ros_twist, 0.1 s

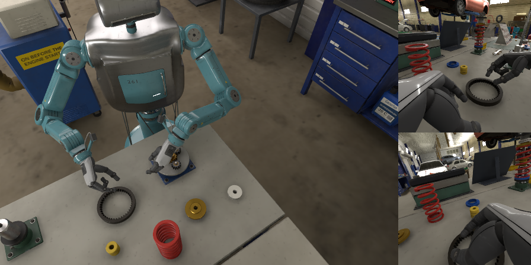R 573 -171 99, 26 74 -62, 94 -33 0, 15, tips 15 27 124, 15 69 125, 7 44 74. L 527 -33 105, -18 -64 -75, -96 29 -1, 27, tips 15 -17 124, 15 -76 126, 7 -43 74. Base. Camera 1084 30 1011, -58 14 -80, 24 97 0

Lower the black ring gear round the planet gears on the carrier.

right_twist: {linear: {x: 0.164, y: -0.145, z: -0.039}, angular: {x: -0.08, y: 0.03, z: -0.19}}
right_gripper: {position: 0.014}
right_thumb: {thumb_x: 0.000, thumb_y: -0.040, thumb_z: 0.013}
right_index: {index_x: -0.011, index_y: 0.029, index_z: 0.005}
right_middle: {middle_x: 0.000, middle_y: -0.001, middle_z: 0.015}
left_twist: {linear: {x: 0.060, y: -0.218, z: -0.044}, angular: {x: 0.52, y: -0.13, z: -0.15}}
left_gripper: {position: 0.027}
left_thumb: {thumb_x: 0.000, thumb_y: 0.000, thumb_z: 0.000}
left_index: {index_x: 0.000, index_y: 0.000, index_z: 0.000}
left_middle: {middle_x: 0.000, middle_y: 0.000, middle_z: 0.000}
cmd_vel: {linear: {x: 0.000, y: 0.000}, angular: {z: 0.00}}
